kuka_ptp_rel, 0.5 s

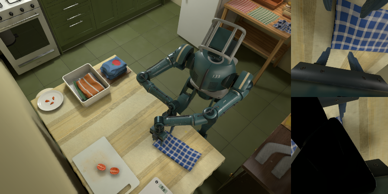R joints 68 30 -85 113 48 -83 87, 454 -55 831, 39 8 -92, -5 -99 -11, 56. L joints 84 -11 -99 43 82 -81 -130, 563 -55 831, 13 11 -99, 10 99 12, 56. Torso joints 346. Base. Camera 1090 219 2180, -47 -34 -82, -59 80 1

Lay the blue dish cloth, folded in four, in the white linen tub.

R: PTP_REL {A1 -0.65, A2 -0.04, A3 -0.38, A4 -0.46, A5 -0.77, A6 0.65, A7 -0.05}
L: PTP_REL {A1 -1.08, A2 -1.53, A3 -0.24, A4 -1.78, A5 -0.51, A6 0.60, A7 -0.02}
